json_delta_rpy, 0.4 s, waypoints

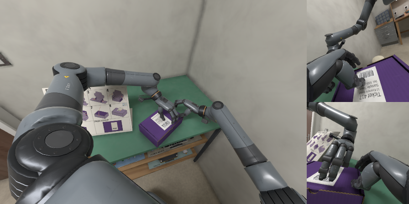R 568 160 97, -25 64 -72, 42 75 52, 36, tips 17 20 124, 26 73 125, 6 74 124, -15 73 121. L 486 172 94, -17 -32 -93, 0 94 -33, 44, tips 18 -19 123, 27 -80 125, 6 -79 124, -13 -41 67. Base. Head 32 45. Camera 117 41 618, 60 37 -71, 53 -85 0

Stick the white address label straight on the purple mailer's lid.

{"right": {"position": {"x": 19.6, "y": -17.3, "z": 57.8}, "rotation": {"roll": -0.1, "pitch": 0.1, "yaw": 0.0}, "grip": 0.42, "thumb": {"thumb_x": -1.1, "thumb_y": -1.6, "thumb_z": -0.3}, "index": {"index_x": -0.1, "index_y": -0.2, "index_z": -0.1}, "middle": {"middle_x": 0.0, "middle_y": 0.2, "middle_z": 0.1}, "ring": {"ring_x": -0.4, "ring_y": -0.1, "ring_z": 0.0}}, "left": {"position": {"x": -0.8, "y": 12.4, "z": 14.6}, "rotation": {"roll": 3.3, "pitch": -2.0, "yaw": -0.5}, "grip": 0.81, "thumb": {"thumb_x": -1.5, "thumb_y": 22.0, "thumb_z": 0.2}, "index": {"index_x": 1.0, "index_y": -8.0, "index_z": 0.0}, "middle": {"middle_x": 0.0, "middle_y": -8.0, "middle_z": 0.0}, "ring": {"ring_x": 0.0, "ring_y": -0.1, "ring_z": 0.1}}, "base": {"forward": 0.1, "left": 0.0, "turn_left": 0.1}}
